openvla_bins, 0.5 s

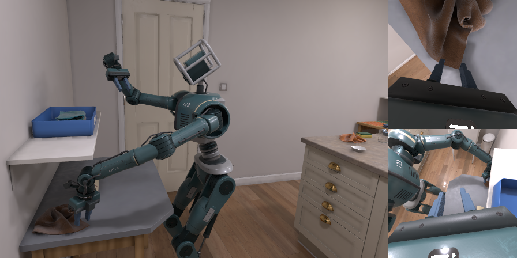R -348 -203 1331, 45 80 -39, -75 11 -65, 37. L -449 366 1069, -24 90 36, 51 -19 84, 37. Base. Camera 1426, 4 -97 -24

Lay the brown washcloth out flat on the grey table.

124 185 147 157 139 165 86 124 134 131 128 128 128 87 128 128 128
